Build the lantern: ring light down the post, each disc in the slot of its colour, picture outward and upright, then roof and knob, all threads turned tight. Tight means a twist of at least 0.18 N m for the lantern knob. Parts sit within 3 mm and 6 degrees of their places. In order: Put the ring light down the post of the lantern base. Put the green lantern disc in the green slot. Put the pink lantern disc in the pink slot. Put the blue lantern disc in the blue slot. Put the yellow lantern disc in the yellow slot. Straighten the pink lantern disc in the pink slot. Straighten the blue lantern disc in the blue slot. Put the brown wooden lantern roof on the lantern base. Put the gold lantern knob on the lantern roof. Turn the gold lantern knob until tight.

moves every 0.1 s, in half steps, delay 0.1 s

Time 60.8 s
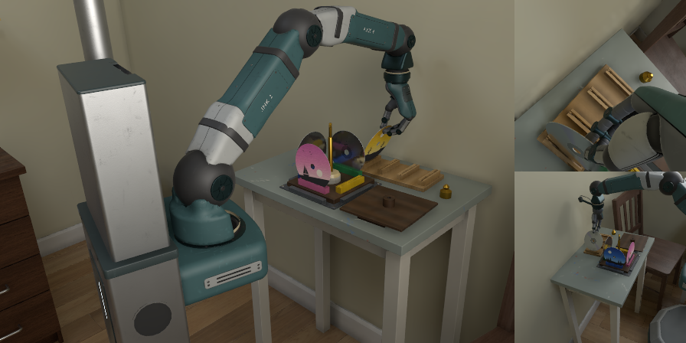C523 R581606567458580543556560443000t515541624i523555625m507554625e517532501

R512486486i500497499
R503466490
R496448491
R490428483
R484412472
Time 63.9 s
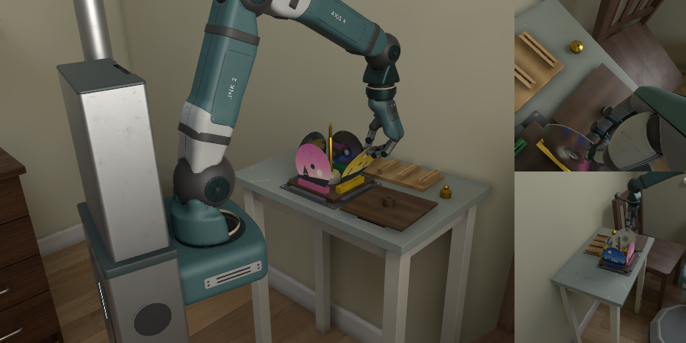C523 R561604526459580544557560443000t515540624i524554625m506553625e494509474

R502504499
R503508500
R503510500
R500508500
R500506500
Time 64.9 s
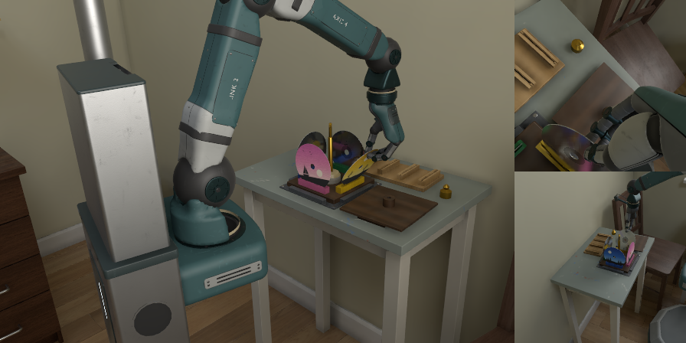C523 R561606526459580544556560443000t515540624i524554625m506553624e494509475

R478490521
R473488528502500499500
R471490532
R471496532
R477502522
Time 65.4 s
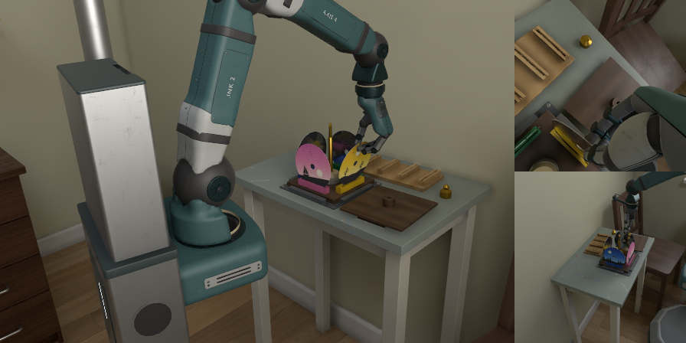C523 R554603533460580545557560444000t515538625i524554625m506553624e490508475

R485504516i499499500
R492506509502500499500
R498510504
R500508500
R500508500
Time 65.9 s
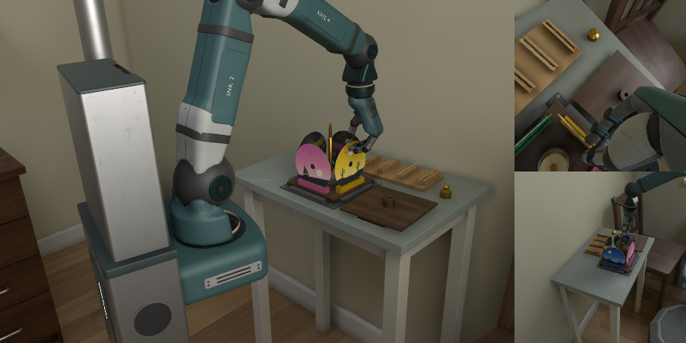C523 R552605536461580545557560444002t515536625i523554625m506554624e490508476

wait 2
Rt500506498i500500499m500498500
Rt500502500i501500500m500499500
Rt500499500i500501500m500501500
Rt500497500i500503501m500503500
Rt500495499i500505500m500506500
Rt500494499i500509500m500507500
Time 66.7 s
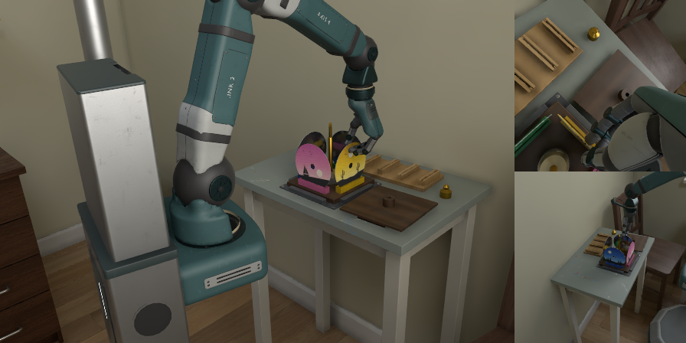C523 R552606536461580545557560444005t515534626i523555625m506554624e490508476

Rt500497499i500506500m500505501
Rt500500499m500503501
hold
hold
Rt500501500
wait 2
R500486500t500497500i500503500m500504500
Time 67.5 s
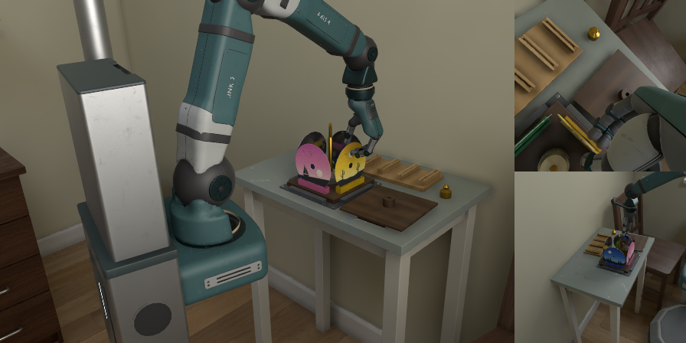C523 R551606536461580545557560444015t515532624i523562625m506561625e490508476

R500472500500498500500t500498500i500502500m500503500
R500460500500490497500
R498452501504480495500
R488450504506458485500
R475452506509436478500
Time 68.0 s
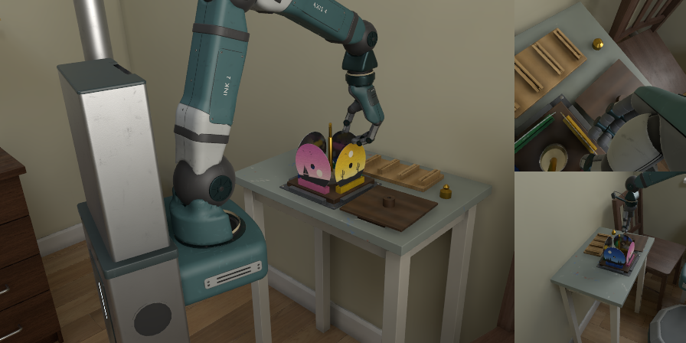C523 R551596536458581542566559453020t515530624i523564625m506564625e487507474

R452464509508420471500
R431480514508408467500
R418492517505404464500
R416502518503406460500
R432518513501416462500
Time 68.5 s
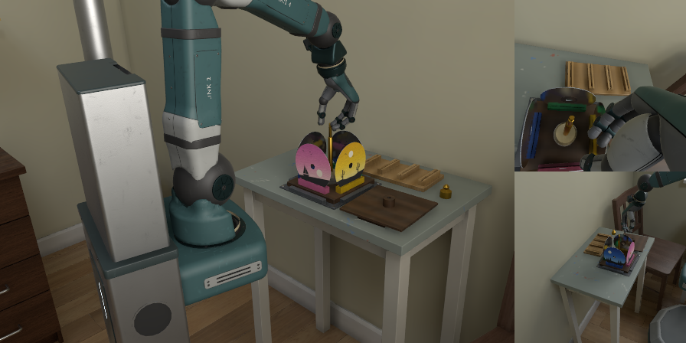C523 R533590538464593510590531532020t515530624i523564625m506564625e469504460

R453532510501428464500
R472532509500450473500
R486524505500472483500
R494514502500488493500
R497504502
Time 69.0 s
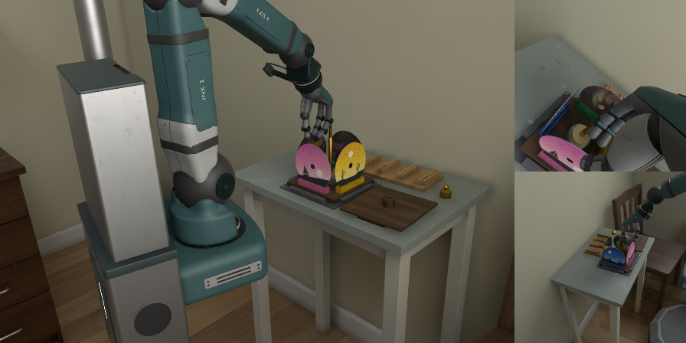C523 R527597539484599498574513566020t515530624i523564625m506564625e466504456

R498500501500500500500
hold
Rt500501500
R500504503497500502500t501505499i500498499m500498499
R500510503492500506500t501500500i501500500m501500500
R502518506484498512500t501503500i500499500m500498500
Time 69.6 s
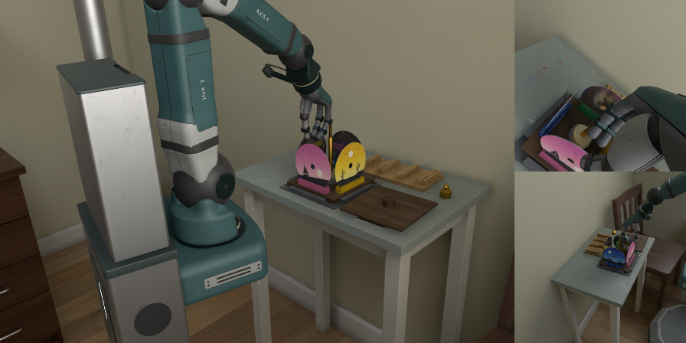C523 R527598539483599498574514566018t515531624i523564625m506564625e467504456

R503524508479498516500t500503499i500499500m500498499
R503528508476498518500t500504499m500498499
R502526506476498518500t500498500i500499500m500500501
R502520503482500513500m500501501
R502514503489500508500
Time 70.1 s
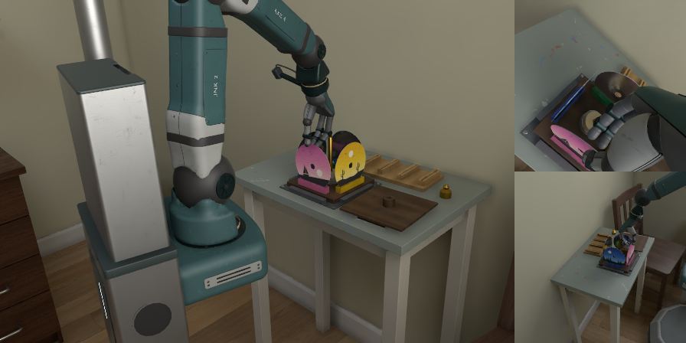C523 R527604540468592478568539562013t515534623i524562625m506561625e477505470

hold
hold
R501500502
Rt500503500i500496500m500495500
hold
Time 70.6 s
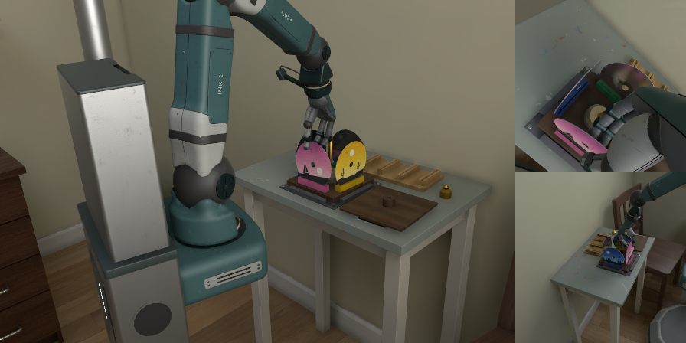C523 R527605540466591475567542561016t515531624i524562625m506562625e478505471

Ri500496500m500495500
Rt500503500i500496500m500495500
Ri500496500m500495500
Rt499503500i500496500m500495500
Rt499503500i500495500m500496500
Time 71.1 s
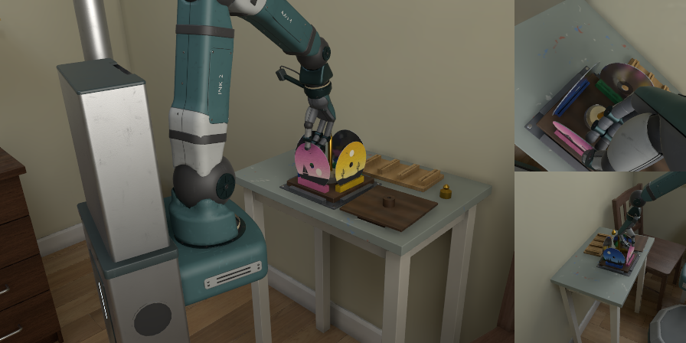C523 R527606540466591475567542561004t516536624i524556625m506553625e478505471

Rt500498500i500495500m500501500
Rt500502499i500500499m500498498
Rt501505498i499500499
Ri499501499
Ri500499499m500497499
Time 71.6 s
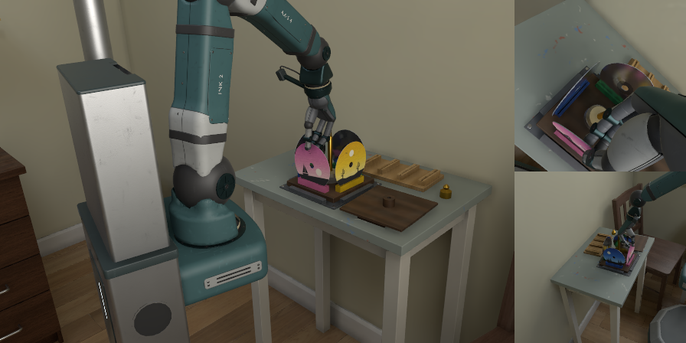C523 R527606540466591475567542561001t515536624i523553625m506552625e478505471

Ri500499500
hold
hold
R501496502502500499500
R500494500505500496500
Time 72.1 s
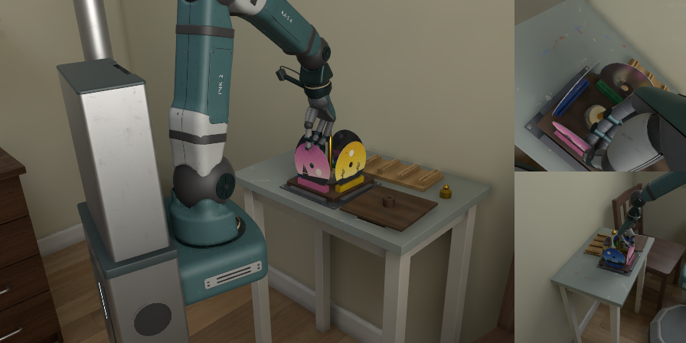C523 R527605540466591475568542561001t516536623i523552625m507552625e478505471

R500494497510500493500
R501496494515500486500
R500496493521500482500t500503500
R498496491526502478500t500502500m500498500
R498498491529502478500
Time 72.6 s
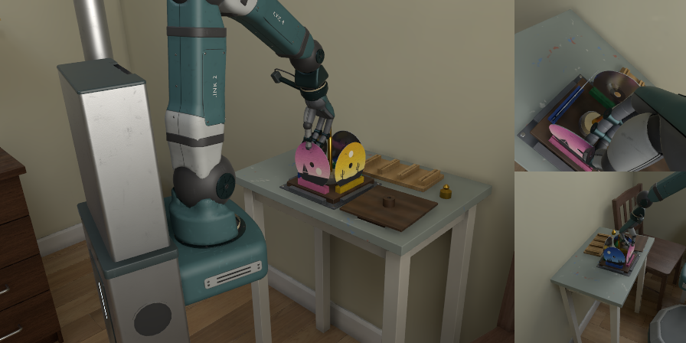C523 R527605539475596486571528564000t516537623i523552625m507552625e473504465

R498500491527502480500
R498502491526504481500t500502500
R500502493522504483500
R499502496516502488500m499498499
R500502497510502493500t500503499i500499500m499497499
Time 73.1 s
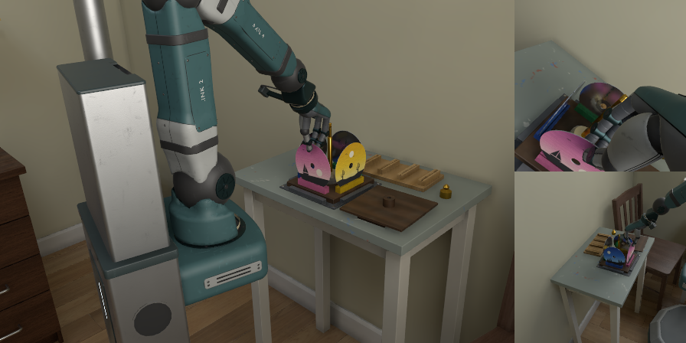C523 R527605538493599511576498566000t516537624i523552625m507551626e465504455

hold
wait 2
Rt500501500m500499499
Rt500501500m500501500
Rt500498500i500503500m500502500
Rt500496500i500505500m500504500
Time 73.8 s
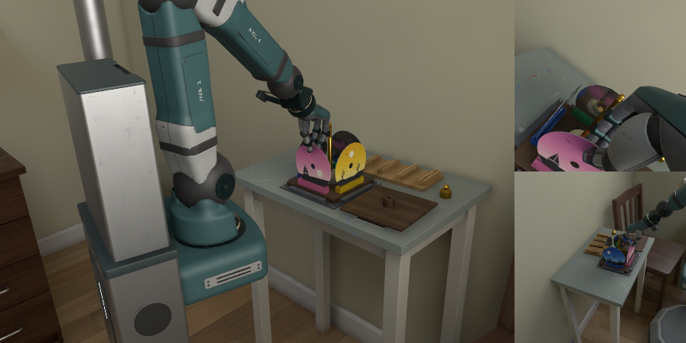C523 R528605538496599515576493565000t516537624i523552625m506552626e464504454

Rt500492500i500509500m500510500
Rt500495500
Rt500498500
hold
Rm500500499
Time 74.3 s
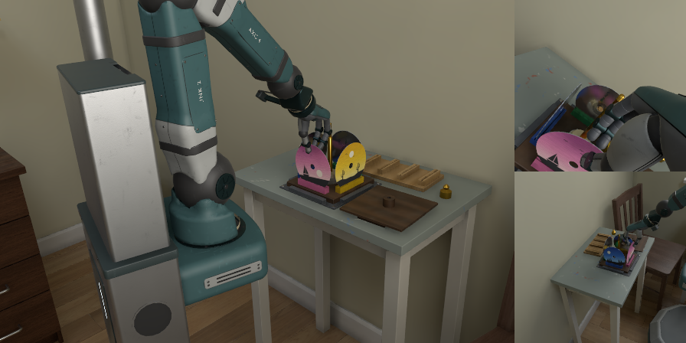C523 R528605538496599515576493565015t516531624i523561625m506562626e464504454

hold
hold
hold
R498500501497498502500
R500500503491496504500
R500500507484494509500
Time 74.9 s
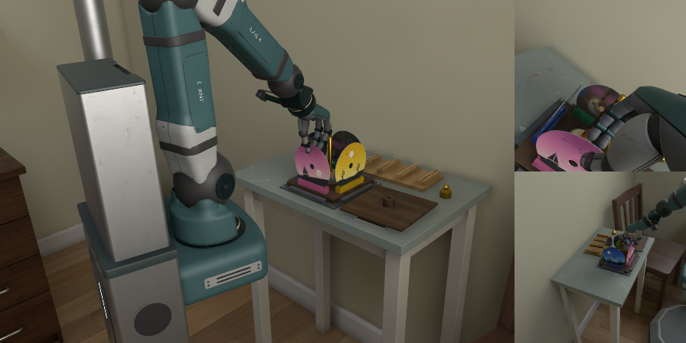C523 R527605538495599512575496566015t516532624i523561625m506561625e465504454

R500500510478494514500
R500502510473492518500
R500502510475492516500
R499500508481494512500
R499498506489496508500
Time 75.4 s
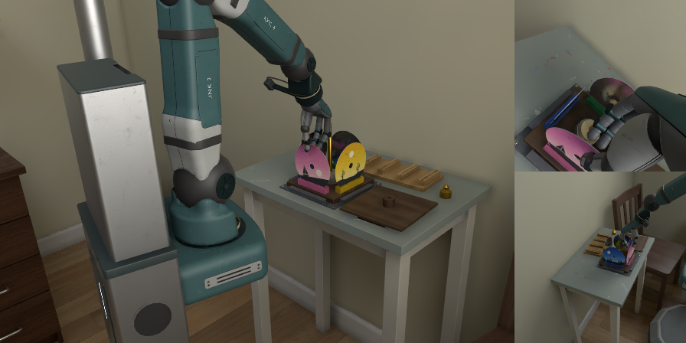C523 R527605540481598490570520569015t516532624i523561625m506562625e472504462

R500500503495498504500
R500500500
hold
Rt500504500i500496500m500496500
hold
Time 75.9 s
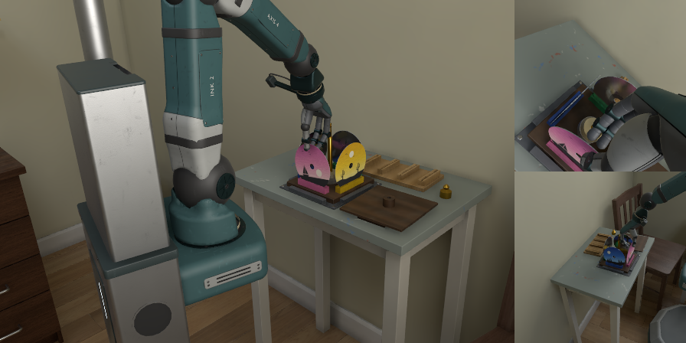C523 R527605540480597488569523569015t516532624i523561625m506561625e472504464

Rt500504500m500496500
Rt499504500i500496500m500496500
Rt499504500i500496500m500496500
Rt500504500i500496500m500496500
Rt500504500i500496500m500495500
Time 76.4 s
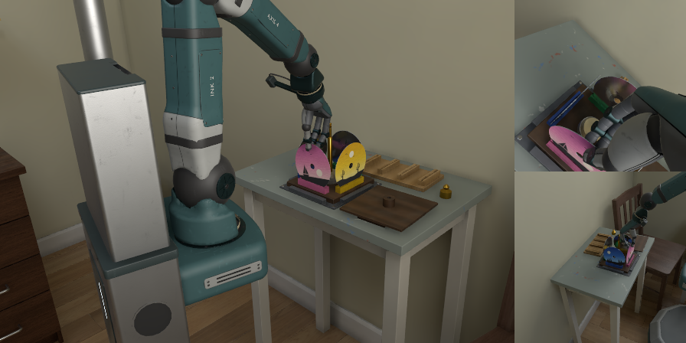C523 R527605540480597488569523569001t515538624i524554625m506554625e472504463

Rt500504500
Rt500503499i500499499m500500499
Rt501505498i499499499m500500499
hold
Rt501506498i499496499m500496499
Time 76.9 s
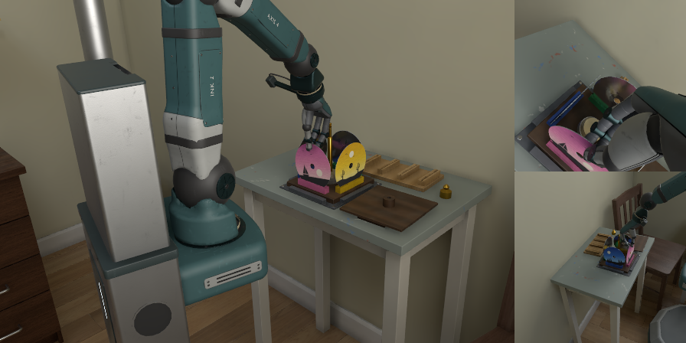C523 R527605540480597488569523569000t515540624i523554625m506553625e472504463

hold
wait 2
R500498503
R496494505
R495492504
R495492504503502500500
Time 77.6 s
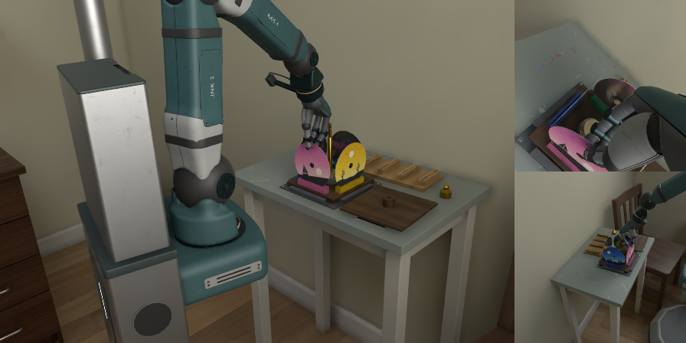C523 R526604541480597488569523569000t515540624i524553625m507552625e472504463

R498496501506504498500
R501500494509506496500
R503500490514510495500
R504502489518514494500
R504504489520514493500
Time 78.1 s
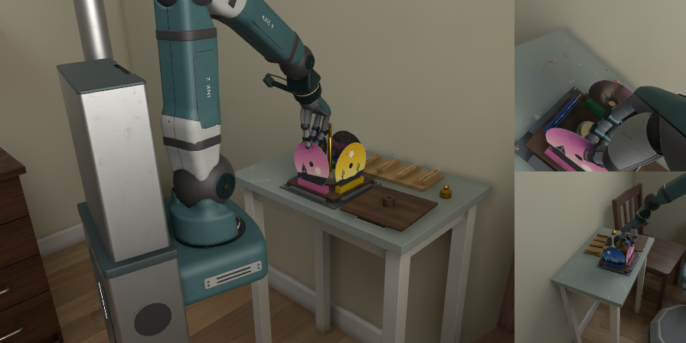C523 R527604540483599500575512565000t515540624i524553625m507552625e469504459

R506506488521514492500
R506504488518512491500
R504504489517510492500
R502504493512506493500
R501502494508504497500
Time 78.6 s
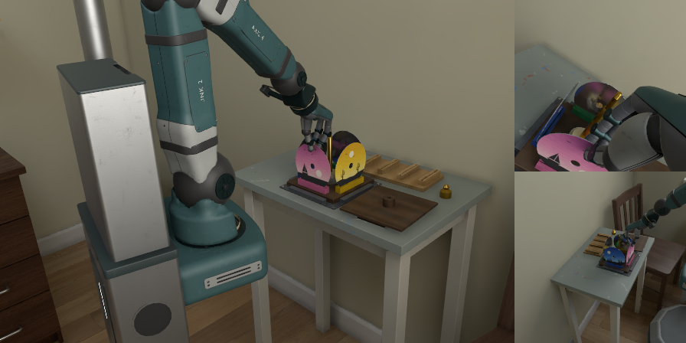C523 R528605538491598518581497558000t515540624i523552625m507553626e465504454

hold
R502500499
hold
Rt500506499i500499500m499496498
Rt500504499m500497499
Rt500501500m500499500
Rt500499500i500501500m500501500
Rt500497500i500504500m500503500
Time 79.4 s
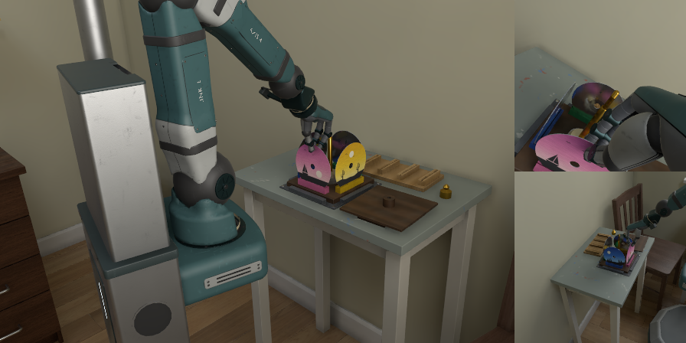C523 R528605538492598519582496557000t515539625i524552625m507554626e464504454

Rt500495500i501508501m500505500
Rt500492499i500508500m500509499
Rt500495500m500507500
Rm500504500
hold
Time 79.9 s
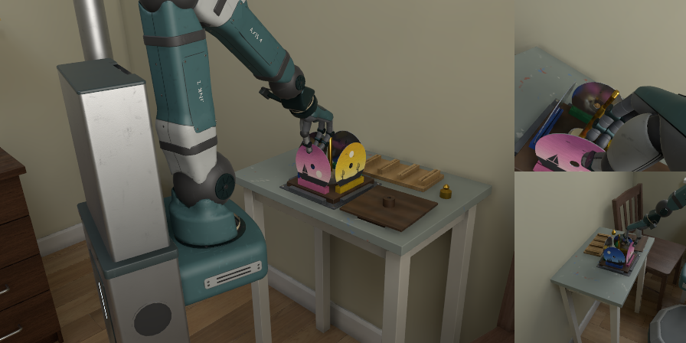C523 R528605538492598519582496557014t515532624i524561625m507562626e464504454

Ri500501500
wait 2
R501488502495500504500t500497500i500503500m500503500
R503474500492500506500t500494500i500505500m500505500
R503460500489498506500t500488500i500512500m500511500
R506454498486496505500i500510500
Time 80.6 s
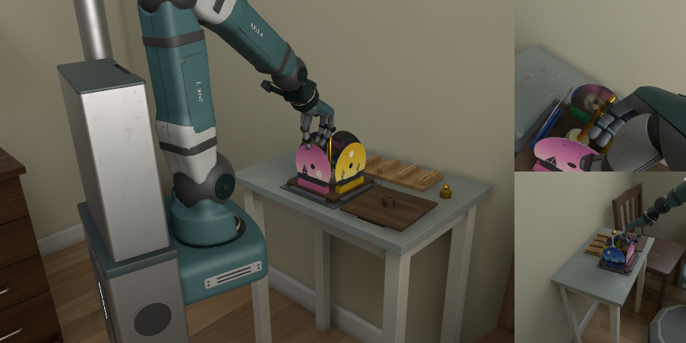C523 R528601538489598515582500558023t515528625i524565625m507566626e464504453

R519464488490496500500
R536482478492498493500
R558494461492500489500
R579504448490502487500
R590518443486500485500
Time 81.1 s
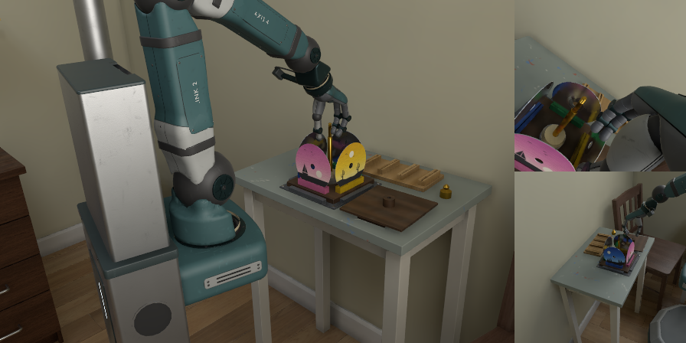C523 R541595530494600505581502559039t515520625i524574625m507574626e463504454

R593534440485496484500
R588552441484492482500
R579566446482490483500
R562572456484488485500
R546568468486490488500
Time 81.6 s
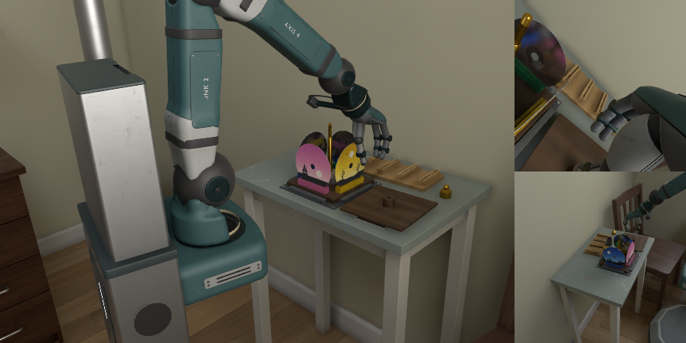C523 R561608517507599491577500564039t515520625i524574625m507574626e474504462

R529552478491492492500
R518534487494496495500
R507514492498498497500
R502504496
hold
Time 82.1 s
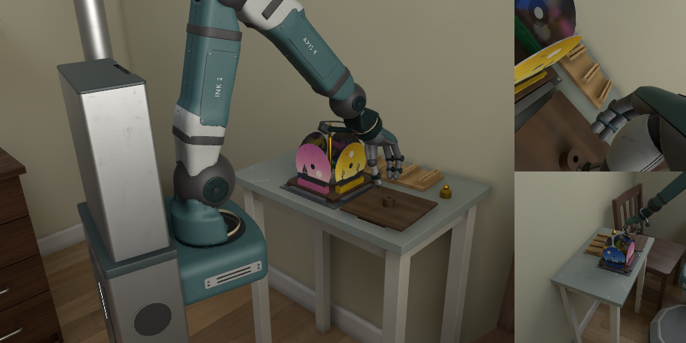C523 R567618513513598486574500568039t515520625i524574625m507574626e484506468

hold
R498488504497496502500t500506500i500495500m500494500
R493474510492490503500
R487452520488482507500t500506500i500495500m500494500
R483428528482474509500t500505500i500495500m500496500
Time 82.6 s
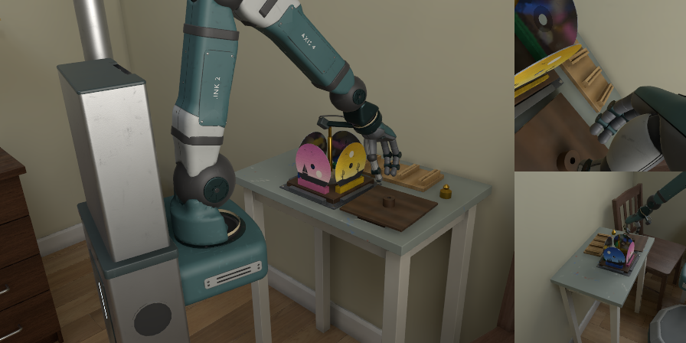C523 R565612515512598481568506573029t515525625i524569625m507568626e481505466

R478408534477466512500t500502499i500499500m500498499
R473398540474460515500t501505499i500498500m500496499
R466398551472454516500t500502500m500498500
R457406562470448517500t500504499i500497499m500497499
R443430578470442517500t500498500i501500500m500501500
